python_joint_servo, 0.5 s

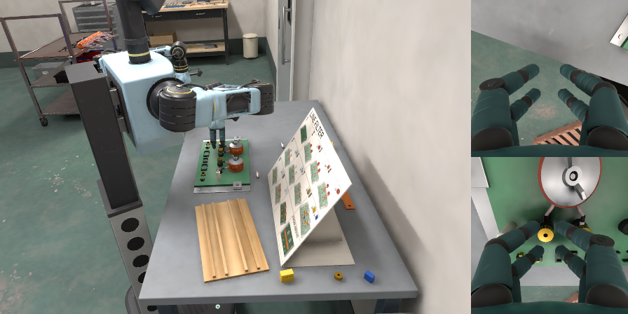R joints 80 -5 -103 91 -101 78 37, 320 119 47, 1 0 -100, -48 -88 0, 19, tips 18 -19 132, 19 16 131, -19 16 131, -19 -15 131. L joints 118 111 -117 134 -97 96 -74, 299 403 148, 0 0 -100, -16 -99 0, 25, tips 19 20 131, 19 -20 131, -19 -20 131, -19 20 131. Torso joints 749. Base. Camera -152 -980 713, 38 76 -53, 88 -47 -6
right.servo_j([1.397, -0.096, -1.796, 1.590, -1.759, 1.366, 0.654])
right.gripper.move(0.019)
right.move_thumb(0.018, -0.019, 0.132)
right.move_index(0.019, 0.016, 0.131)
right.move_middle(-0.019, 0.016, 0.131)
right.move_ring(-0.019, -0.015, 0.131)
left.servo_j([2.055, 1.929, -2.038, 2.332, -1.698, 1.681, -1.294])
left.gripper.move(0.025)
left.move_thumb(0.019, 0.020, 0.131)
left.move_index(0.019, -0.020, 0.131)
left.move_middle(-0.019, -0.020, 0.131)
left.move_ring(-0.019, 0.020, 0.131)
torso.move(0.749)
base.move(0.000, 0.000, 0.000)

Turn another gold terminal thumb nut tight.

right.servo_j([1.390, -0.144, -1.802, 1.608, -1.767, 1.376, 0.724])
right.gripper.move(0.014)
right.move_thumb(0.019, -0.015, 0.131)
right.move_index(0.019, 0.015, 0.131)
right.move_ring(-0.019, -0.016, 0.131)
left.servo_j([2.055, 1.931, -2.037, 2.332, -1.698, 1.682, -1.297])
left.move_middle(-0.019, -0.020, 0.130)
base.move(0.000, 0.000, -0.001)
